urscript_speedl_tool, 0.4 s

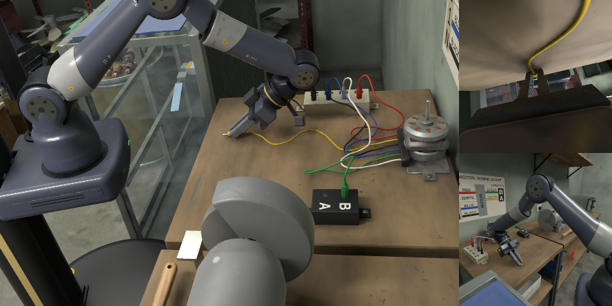R -83 631 985, -76 65 7, -9 1 -100, 11. Camera 647, -9 57 81, 99 15 0

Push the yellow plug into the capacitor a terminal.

speedl(in_tool([-0.029, 0.007, -0.032, 0.00, 0.06, 0.02]), a=5)
rq_move(255)
